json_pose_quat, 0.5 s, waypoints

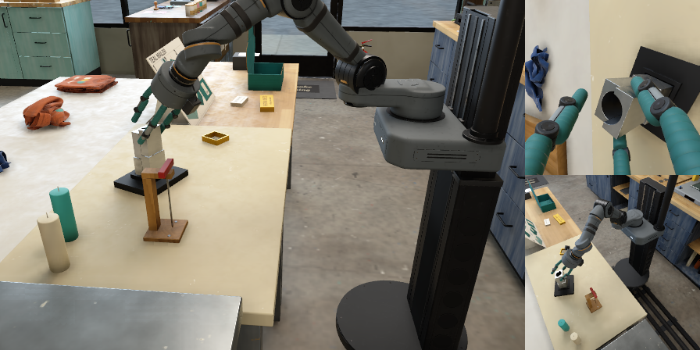R 763 147 151, 59 -26 -76, -70 -64 -32, 64. Base. Camera 374 1202 566, 8 -89 -45, -100 -8 0
{"arm": {"position": [0.763, 0.147, 0.151], "rotation": [0.020, -0.839, 0.423, -0.343], "gripper": 0.064}, "base": [0.000, 0.000, 0.000]}

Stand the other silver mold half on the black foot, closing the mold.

{"arm": {"position": [0.762, 0.147, 0.140], "rotation": [0.020, -0.839, 0.422, -0.342], "gripper": 0.055}}
